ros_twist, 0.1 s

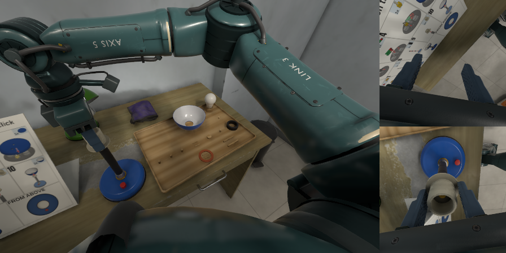R 406 99 226, 1 0 -100, -97 -25 -1, 47. L 381 361 300, 1 0 -100, -85 -52 -1, 64. Base. Head -22 45. Camera 105 -30 500, 66 -26 -71, -37 -93 0

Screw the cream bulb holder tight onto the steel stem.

right_twist: {linear: {x: 0.000, y: 0.000, z: 0.000}, angular: {x: -0.04, y: 0.02, z: 2.19}}
right_gripper: {position: 0.047}
left_twist: {linear: {x: 0.000, y: 0.000, z: 0.000}, angular: {x: 0.00, y: 0.00, z: 0.00}}
left_gripper: {position: 0.064}
cmd_vel: {linear: {x: 0.000, y: 0.000}, angular: {z: 0.00}}
head: {pan: 0.00, tilt: 0.00}
